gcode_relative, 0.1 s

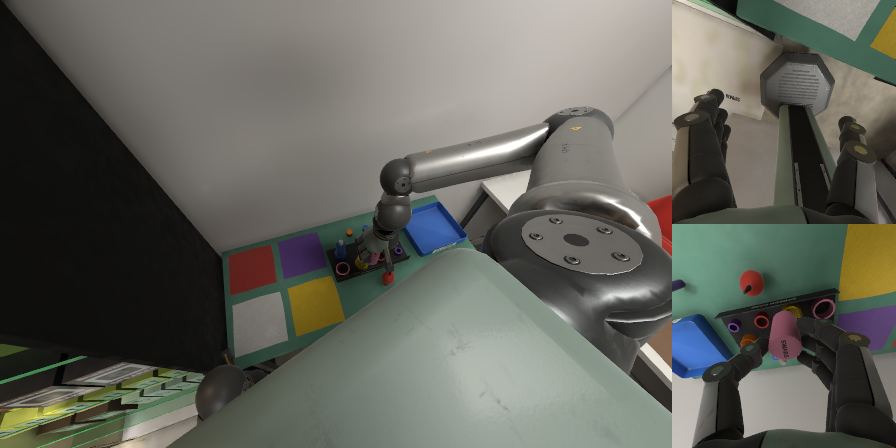R 336 -334 167, 13 -5 -99, 38 93 0, 34, tips 0 -25 145, 23 22 146, 0 27 147, -23 22 146. L 211 105 102, 0 0 -100, 0 -100 0, 126, tips 0 76 145, 23 -74 147, 0 -74 147, -23 -74 147. Base. Camera 107 -47 807, 48 -32 -82, -55 -83 0

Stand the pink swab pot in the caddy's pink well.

T1 G91 G1 X12.1 Y15.0 Z-2.6 A-0.1 B-0.1 C-0.7 S18.8
T1 M100 (thumb) 0.0 -1.2 0.6
T1 M100 (index) 0.0 0.8 1.0
T1 M100 (ring) 0.0 0.8 1.0
